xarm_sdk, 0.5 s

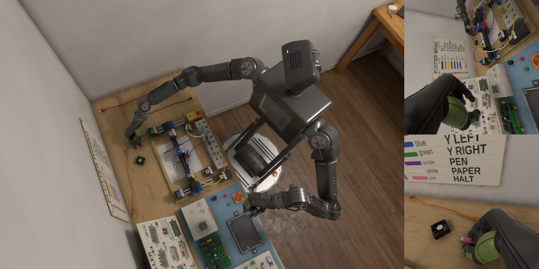R 633 -379 13, 19 63 -76, 96 -28 1, 9, tips 17 29 124, 15 62 125, 7 44 69, -10 40 61, -21 39 55. L 457 247 246, 65 17 -74, -26 96 0, 7, tips 15 -31 124, 15 -63 125, 6 -43 74, -10 -40 66, -21 -39 60. Base. Camera 724 214 1424, -26 -28 -92, -78 63 3
right.set_servo_cartesian([633.4, -379.1, 13.3, 179.0, -40.9, 74.4])
right.set_gripper_position(76)
right.move_thumb(16.9, 29.3, 124.2)
right.move_index(15.5, 61.8, 125.3)
right.move_middle(6.6, 43.9, 68.6)
right.move_ring(-9.6, 40.3, 60.9)
right.move_little(-21.4, 39.4, 55.0)
left.set_servo_cartesian([456.9, 247.4, 246.1, -179.9, 42.0, -164.7])
left.set_gripper_position(66)
left.move_thumb(15.1, -30.8, 123.9)
left.move_index(15.2, -63.1, 125.3)
left.move_middle(6.2, -43.3, 74.1)
left.move_ring(-9.6, -40.3, 65.8)
left.move_little(-21.4, -39.3, 59.6)
base.move(0.0, 0.0, 0.0)

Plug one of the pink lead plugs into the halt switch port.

right.set_servo_cartesian([631.8, -379.2, 10.3, 179.8, -41.8, 73.7])
right.set_gripper_position(26)
right.move_thumb(14.6, 33.9, 124.3)
right.move_index(15.4, 58.0, 125.6)
right.move_middle(6.6, 43.9, 74.6)
right.move_ring(-9.6, 40.2, 65.9)
right.move_little(-21.4, 39.4, 60.0)
left.set_servo_cartesian([457.3, 246.9, 246.0, -179.9, 42.0, -164.7])
left.set_gripper_position(69)
left.move_thumb(15.2, -30.9, 123.9)
left.move_index(14.9, -62.9, 125.2)
left.move_middle(6.1, -43.4, 74.3)
left.move_ring(-9.6, -39.5, 65.3)
left.move_little(-21.2, -39.4, 59.6)
base.move(0.0, 0.1, 0.0)
